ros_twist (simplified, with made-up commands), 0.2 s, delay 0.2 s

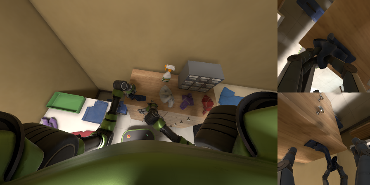R 354 -88 238, 44 29 -85, -60 80 -3, 126, tips 0 -75 145, 12 74 146, -12 74 147. L 466 32 247, 0 0 -100, 42 -91 0, 2, tips 0 6 145, 12 -13 146, -12 -13 147. Base. Camera 95 -6 1015, 45 -4 -89, -8 -100 0

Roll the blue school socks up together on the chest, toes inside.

right_twist: {linear: {x: 0.000, y: 0.000, z: 0.000}, angular: {x: 0.00, y: 0.00, z: 0.00}}
right_gripper: {position: 0.126}
right_thumb: {thumb_x: 0.000, thumb_y: 0.000, thumb_z: 0.000}
right_index: {index_x: 0.000, index_y: 0.000, index_z: 0.000}
right_middle: {middle_x: 0.000, middle_y: 0.000, middle_z: 0.000}
left_twist: {linear: {x: -0.001, y: 0.005, z: -0.004}, angular: {x: -0.41, y: -0.21, z: 0.00}}
left_gripper: {position: 0.000}
left_thumb: {thumb_x: 0.000, thumb_y: 0.000, thumb_z: 0.000}
left_index: {index_x: 0.000, index_y: 0.000, index_z: 0.000}
left_middle: {middle_x: 0.000, middle_y: 0.000, middle_z: 0.000}
cmd_vel: {linear: {x: 0.000, y: 0.000}, angular: {z: 0.00}}
